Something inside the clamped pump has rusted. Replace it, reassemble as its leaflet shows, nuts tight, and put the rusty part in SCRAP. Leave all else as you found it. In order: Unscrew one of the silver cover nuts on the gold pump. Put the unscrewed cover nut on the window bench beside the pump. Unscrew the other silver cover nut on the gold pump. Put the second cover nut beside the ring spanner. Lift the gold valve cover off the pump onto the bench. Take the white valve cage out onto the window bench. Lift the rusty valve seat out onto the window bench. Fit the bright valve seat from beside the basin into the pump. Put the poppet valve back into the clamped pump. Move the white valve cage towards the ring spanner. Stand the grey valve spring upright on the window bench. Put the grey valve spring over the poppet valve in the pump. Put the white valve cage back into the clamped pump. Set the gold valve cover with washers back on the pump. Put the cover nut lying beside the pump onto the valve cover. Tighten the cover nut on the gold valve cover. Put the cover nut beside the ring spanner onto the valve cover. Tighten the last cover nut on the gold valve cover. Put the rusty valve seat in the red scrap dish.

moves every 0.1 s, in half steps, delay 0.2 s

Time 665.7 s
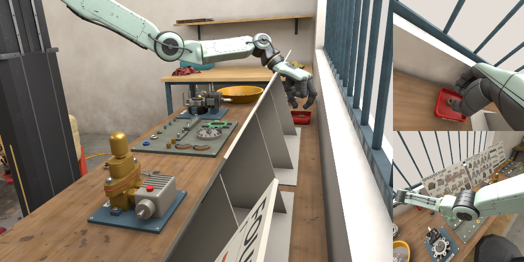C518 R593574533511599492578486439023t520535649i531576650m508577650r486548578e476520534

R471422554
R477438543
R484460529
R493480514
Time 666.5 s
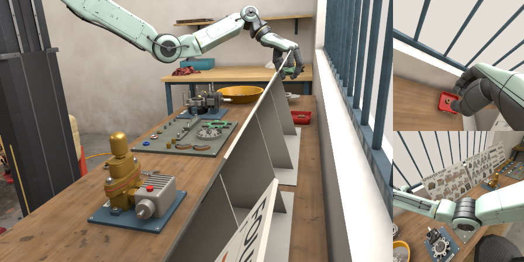C518 R585553547511599492578486439023t520535649i531576650m508577650r486548579e474521540

hold
hold
hold
hold
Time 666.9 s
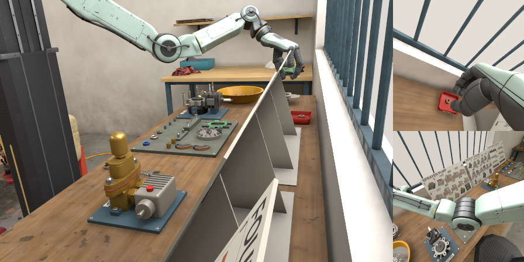C518 R585553547511599492578487439023t520535649i531576650m508577650r486548579e474521540

hold
hold
hold
hold
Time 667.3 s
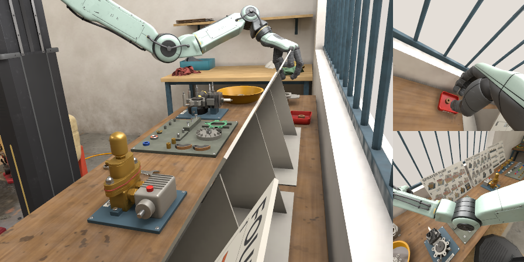C518 R585553547511599492578487439023t520535649i531576650m508577650r486548579e474521540

done
